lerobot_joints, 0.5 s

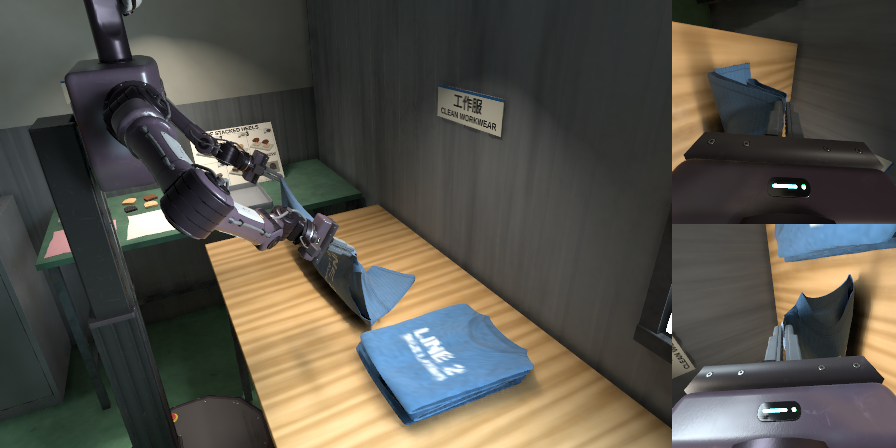R joints 34 72 -86 118 24 -42 -18, 492 -258 248, 82 2 -58, -58 -1 -82, 3. L joints 27 85 -79 115 20 -29 -10, 484 367 249, 82 2 -58, 58 1 82, 4. Torso joints 945. Base. Camera 98 -1240 842, 31 84 -44, 92 -38 -6
{"right_j1.pos": 34.3, "right_j2.pos": 71.9, "right_j3.pos": -86.5, "right_j4.pos": 118.3, "right_j5.pos": 23.7, "right_j6.pos": -42.3, "right_j7.pos": -18.3, "right_grip.pos": 3, "left_j1.pos": 27.1, "left_j2.pos": 84.9, "left_j3.pos": -79.4, "left_j4.pos": 114.8, "left_j5.pos": 19.7, "left_j6.pos": -29.1, "left_j7.pos": -10.1, "left_grip.pos": 4, "t1.pos": 944.6, "forward.pos": 0.0, "left.pos": 0.0, "turn_left.pos": 0.0}

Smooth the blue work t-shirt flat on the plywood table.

{"right_j1.pos": 28.9, "right_j2.pos": 68.9, "right_j3.pos": -95.3, "right_j4.pos": 115.3, "right_j5.pos": 38.0, "right_j6.pos": -39.9, "right_j7.pos": -25.2, "right_grip.pos": 1, "left_j1.pos": 19.6, "left_j2.pos": 81.8, "left_j3.pos": -85.1, "left_j4.pos": 111.9, "left_j5.pos": 31.4, "left_j6.pos": -26.9, "left_j7.pos": -15.4, "left_grip.pos": 0, "t1.pos": 945.8, "forward.pos": 0.0, "left.pos": 0.0, "turn_left.pos": 0.0}
